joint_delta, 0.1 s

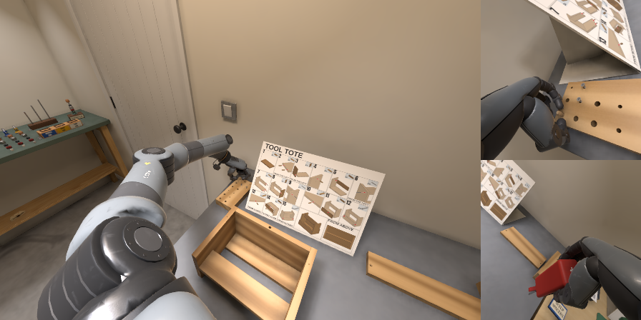R joints 6 67 21 122 80 -88 4, 499 -385 314, 0 0 -100, 92 39 0, 35, tips 7 20 122, 26 71 124, 6 71 124, -14 43 56. L joints 41 70 -51 52 125 -51 -67, 598 530 30, 4 -2 -100, -80 59 -5, 7, tips 18 -30 107, 25 -63 109, 6 -44 75, -13 -40 66. Torso joints 752. Base. Head 44 36. Camera 113 60 642, 58 56 -59, 69 -72 0

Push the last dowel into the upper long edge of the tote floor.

R502501499500501499501485t510542486i498478493m500478489r500500500 L500502500502500500501501t500500500i501500500m500500499r500500499 B500500500 E500500
